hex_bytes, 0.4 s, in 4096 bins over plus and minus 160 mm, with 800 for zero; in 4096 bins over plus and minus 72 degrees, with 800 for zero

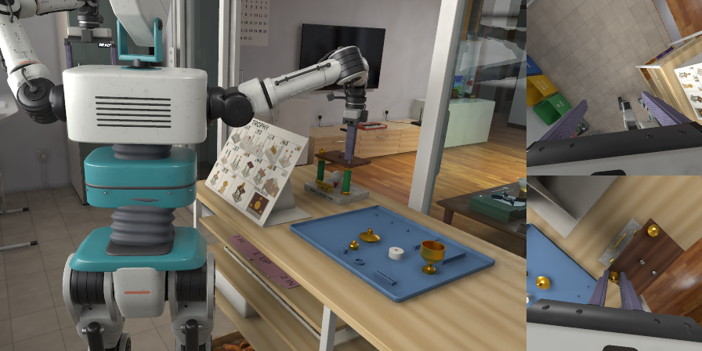R 318 397 1462, 0 100 0, 38 0 93, 24. L -570 185 1514, 0 100 0, 99 0 11, 128. Base. Camera 567, 1 32 95, 100 -5 0

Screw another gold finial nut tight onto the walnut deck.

7FF801867800800800DEA800800800800800800000800800800
